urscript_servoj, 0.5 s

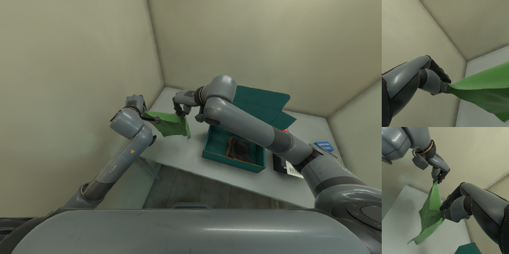R joints 36 39 -44 131 43 -67 22, 480 43 280, 12 18 -98, 56 80 22, 0, tips 16 38 124, 24 51 125, 6 50 125, -14 43 56. L joints 0 33 -27 132 -20 -76 53, 528 220 248, 41 12 -90, -88 -20 -43, 0, tips 16 -39 124, 24 -51 125, 6 -49 125, -13 -48 121. Torso joints 754. Base. Head 0 54. Camera 123 0 679, 58 0 -81, 0 -100 0
servoj([0.6245, 0.6840, -0.7680, 2.2811, 0.7428, -1.1720, 0.3789]) # right
rq_move(255) # right
set_thumb([0.016, 0.038, 0.124]) # right
set_index([0.024, 0.051, 0.125]) # right
set_middle([0.006, 0.050, 0.125]) # right
set_ring([-0.014, 0.043, 0.056]) # right
servoj([-0.0005, 0.5683, -0.4703, 2.3122, -0.3455, -1.3235, 0.9234]) # left
rq_move(255) # left
set_thumb([0.016, -0.039, 0.124]) # left
set_index([0.024, -0.051, 0.125]) # left
set_middle([0.006, -0.049, 0.125]) # left
set_ring([-0.013, -0.048, 0.121]) # left
set_torso([0.754])
set_base([0.000, 0.000, 0.0000])
set_head([0.0013, 0.9487])

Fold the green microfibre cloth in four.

servoj([0.6136, 0.7070, -0.7659, 2.3094, 0.7785, -1.1790, 0.3506]) # right
set_thumb([0.019, 0.059, 0.116]) # right
set_index([0.023, 0.041, 0.121]) # right
set_middle([0.006, 0.041, 0.120]) # right
set_ring([-0.013, 0.043, 0.056]) # right
servoj([0.0672, 0.6253, -0.5087, 2.3470, -0.3632, -1.4290, 0.7953]) # left
rq_move(254) # left
set_thumb([0.019, -0.056, 0.118]) # left
set_index([0.023, -0.041, 0.122]) # left
set_middle([0.006, -0.043, 0.122]) # left
